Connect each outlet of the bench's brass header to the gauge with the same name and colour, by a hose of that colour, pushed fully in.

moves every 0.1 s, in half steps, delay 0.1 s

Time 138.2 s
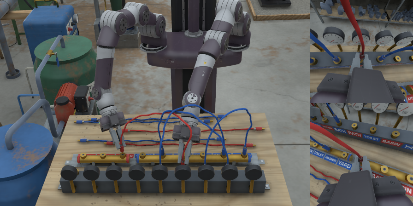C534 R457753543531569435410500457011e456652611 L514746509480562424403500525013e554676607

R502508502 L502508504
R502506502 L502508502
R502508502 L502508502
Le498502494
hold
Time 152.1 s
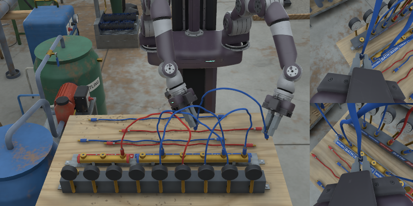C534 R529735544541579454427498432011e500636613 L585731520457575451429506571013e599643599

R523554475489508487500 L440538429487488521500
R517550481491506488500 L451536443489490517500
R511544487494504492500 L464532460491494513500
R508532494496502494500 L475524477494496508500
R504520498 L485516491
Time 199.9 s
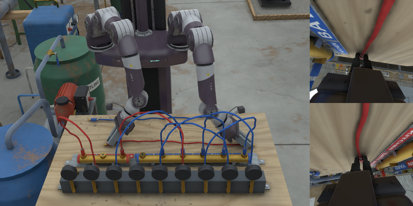C534 R441769571441578479526493404013e462662610 L583770559570571490515499599012e537666595

R498498502 L498496502
R500488502500500498500 L498486502
R500472502 L496470502498498500500
R504452502496506492500 L492452504494494504500
R508440503493510488500 L488440505493492510500
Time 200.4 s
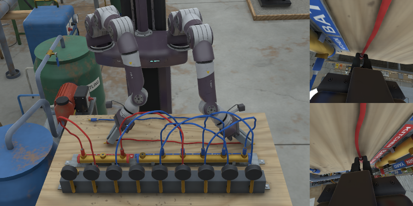C534 R441765571442579479525493403013e462659611 L583766558569571490514501599012e537664596

R508450502495508488500 L488448505493490510500
R506466502495506490500 L492464502495492508500
R502484500498504494500 L496482500496496504500
R500494500
hold
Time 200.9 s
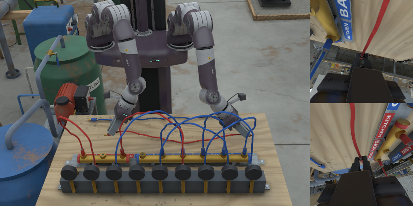C534 R443756571447582479518487403013e459648614 L581756559565576490507507600012e536652599

hold
hold
R494494502500502496500 L492492502498496504500
R490488501498506492500 L486488501497492508500
R482482499497510486500 L476480497493488512500
R478474499497512480500 L468474498489484519500
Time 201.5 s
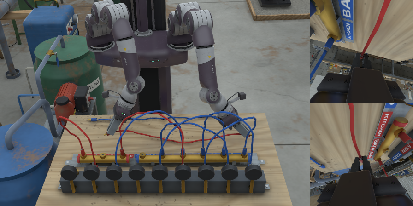C534 R442755571449584479516485402013e458646615 L580755558563577491504508600012e536651600

R474468498497514476500 L462468496485480523500
R470466496496516474500 L458464495485478523500
R470464496496516474500 L455464493486476525500
R470464496496516474500 L455464493484476527500
R472466496494516472500 L453466493484476527500
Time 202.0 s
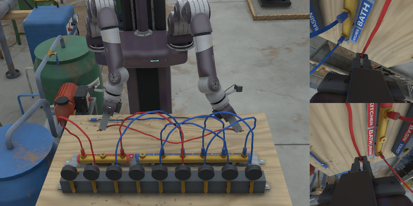C534 R435747569466592482499480402013e446635617 L569747557548587491483519597012e534641604

R474466498494518472500 L451464493484476525500
R476466495494518474500 L449466493484476525500
R478468493492516474500 L447468493484476525500
R480470493492516472500 L447468491481476523500
R480468495492518472500 L447468491481476523500
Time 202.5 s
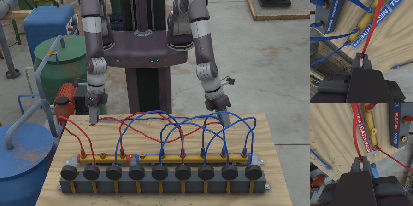C534 R429738568487597480477477405013e433626622 L556738554529595486456526586012e532632609

R480468493492518474500 L445468491482476525500
R482470493492516474500 L443470491484476525500
R486470493492516474500 L437472492483478523500
R492474493493514476500 L427472492483480521500
R498476492493512478500 L416476495485482519500
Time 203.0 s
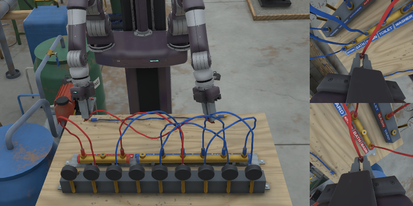C534 R424730565507596473456478413013e424621627 L541730551513596475432527569012e529625615

R502480494493512480500 L406480498485482517500
R504482496493512480500 L396484498485484515500
R506484494493510482500 L392484499487486515500
R508484494493510482500 L390484501487486515500
R510484495493510482500 L390484499487486515500
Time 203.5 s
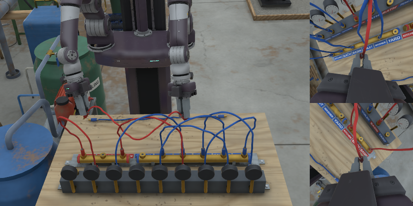C534 R424725563520591464443481420013e420620629 L515725551504593463418524553012e518620620

R510484495493510482500 L390486499487486513500e448498507
R508484494493510484500 L392486499487486513500e450502507
R509494489493512482500 L401494488487486515500e456510499
R515508487491512481500 L418502473485486515500
R521524479491510481500e492526470 L443516449483486517500
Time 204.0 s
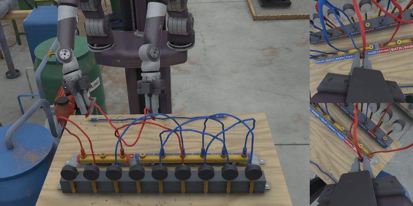C534 R426722561530584456432486428013e418620631 L486722550499588453409519537012e504621623

R522542471491512481500 L464530432483484517500
R526556466491512479500 L481538415481484517500
R528562466489512479500 L492544406481484515500
R530566466489512479500 L496544406481484515500
R528566466489512481500 L496544410481484515500
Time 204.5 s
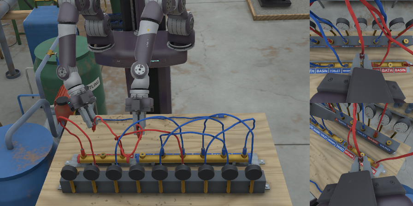C534 R432734552540573445423494436013e416633620 L476731530494580440403509521012e499637613

R522560475491510485500 L499542426483486513500
R517550483493508488500 L501538446487490509500
R511534491496504492500 L502526468490494507500
R508522498498502494500 L503516484
R504510500 L504508496
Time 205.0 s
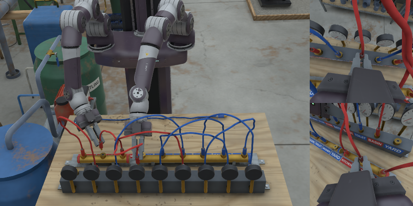C534 R437749545544564437418500443013e417650612 L474742513494571430400500509012e498659605

R502504502 L504502500
L502500502
hold
hold
hold
